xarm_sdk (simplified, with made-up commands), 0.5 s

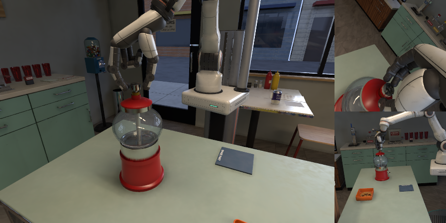R 690 101 329, -1 0 -100, 63 -78 0, 38, tips 22 36 176, 34 96 178, 9 96 177, -14 57 94, -31 56 85. Base. Camera 1019 505 450, -70 -61 -38, -65 76 -1
arm.set_servo_cartesian([690.0, 100.6, 329.1, -179.7, 0.7, 39.0])
arm.set_gripper_position(238)
arm.move_thumb(21.8, 36.4, 176.1)
arm.move_index(33.7, 95.9, 177.6)
arm.move_middle(8.8, 95.8, 177.5)
arm.move_ring(-13.8, 57.2, 93.7)
arm.move_little(-30.5, 55.7, 84.9)
base.move(0.0, 0.0, 0.0)

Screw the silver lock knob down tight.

arm.set_servo_cartesian([688.9, 99.9, 330.8, -179.9, 0.0, 80.6])
arm.set_gripper_position(239)
arm.move_thumb(21.9, 35.7, 176.3)
arm.move_index(33.7, 95.5, 177.7)
arm.move_middle(8.8, 95.1, 177.5)
arm.move_ring(-13.9, 57.2, 93.8)
arm.move_little(-30.3, 55.7, 85.0)
